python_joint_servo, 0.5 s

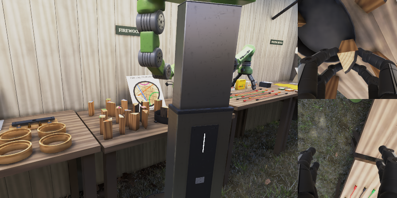R joints 62 -15 79 49 119 149 21, 276 -569 252, 0 0 -100, 81 58 0, 126, tips 18 -74 147, 18 74 147, -18 74 147, -18 -74 147. L joints -42 3 46 48 138 121 -19, 429 -113 127, 0 1 -100, 95 -33 -1, 34, tips 19 25 146, 18 -25 146, -18 -14 146, -18 14 146. Torso joints 798. Base. Camera -864 443 484, 94 -25 -25, -25 -97 2
right.servo_j([1.087, -0.261, 1.373, 0.857, 2.080, 2.595, 0.372])
right.gripper.move(0.126)
right.move_thumb(0.018, -0.074, 0.147)
right.move_index(0.018, 0.074, 0.147)
right.move_middle(-0.018, 0.074, 0.147)
right.move_ring(-0.018, -0.074, 0.147)
left.servo_j([-0.728, 0.050, 0.811, 0.844, 2.412, 2.117, -0.332])
left.gripper.move(0.034)
left.move_thumb(0.019, 0.025, 0.146)
left.move_index(0.018, -0.025, 0.146)
left.move_middle(-0.018, -0.014, 0.146)
left.move_ring(-0.018, 0.014, 0.146)
torso.move(0.798)
base.move(0.000, 0.000, 0.000)

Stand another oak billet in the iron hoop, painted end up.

right.servo_j([1.086, -0.259, 1.371, 0.856, 2.080, 2.595, 0.373])
left.servo_j([-0.727, 0.069, 0.759, 0.839, 2.448, 2.053, -0.297])
left.gripper.move(0.038)
left.move_thumb(0.019, 0.027, 0.146)
left.move_index(0.018, -0.027, 0.146)
left.move_middle(-0.018, -0.016, 0.146)
left.move_ring(-0.018, 0.017, 0.146)
